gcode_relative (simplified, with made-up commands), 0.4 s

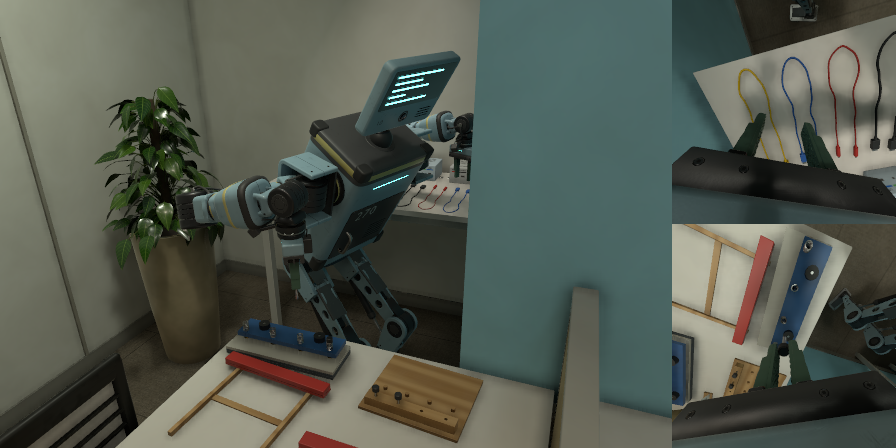R 303 -513 966, 0 0 -100, -79 62 0, 15. L 114 521 931, -1 1 -100, -99 13 1, 50. Base. Camera 1137 -1180 1547, -66 64 -38, 71 70 -5

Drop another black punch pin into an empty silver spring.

T1 G91 G1 X0.1 Y0.0 Z-34.0 A0.0 B0.0 C0.0 S6.6
M100 (base) -0.3 0.3 0.0
